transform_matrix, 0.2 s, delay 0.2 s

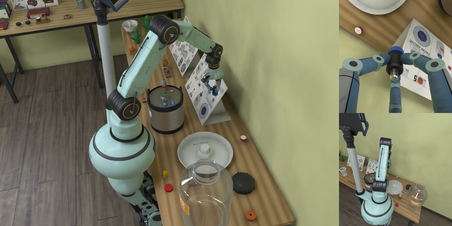R 487 194 317, 7 -1 -100, -10 100 -1, 20, tips 0 -19 146, 15 9 146, -16 9 146. Base. Camera 15 -1169 1460, 11 73 -67, 98 -21 -6
matrix: -0.993 -0.097 0.073 0.487 -0.097 0.995 -0.005 0.194 -0.072 -0.012 -0.997 0.317; gripper: 0.020; thumb: 0.000 -0.019 0.146; index: 0.015 0.009 0.146; middle: -0.016 0.009 0.146
base: 0.000 0.000 0.000

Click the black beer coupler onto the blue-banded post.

matrix: -0.963 0.266 0.052 0.375 0.264 0.964 -0.034 0.219 -0.059 -0.019 -0.998 0.337; gripper: 0.005; thumb: 0.000 -0.007 0.141; index: 0.000 0.000 0.138; middle: -0.002 -0.001 0.138
